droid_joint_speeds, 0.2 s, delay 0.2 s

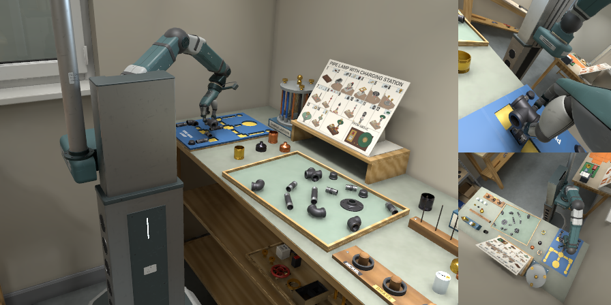R joints 63 53 71 95 -168, 257 -443 88, -13 -1 -99, -30 95 3, 13, tips 15 27 124, 15 65 125, 7 45 63. Torso joints 664. Base. Camera -1318 376 743, 79 -46 -41, -49 -87 3

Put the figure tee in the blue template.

[-0.28, 0.32, -0.57, 0.34, 0.30, 1.00, 0.000, 0.000, 0.000, 0.000, 0.000, 0.000, 0.000, 0.000, 0.000, 0.000, 0.000, 0.000, 0.00]
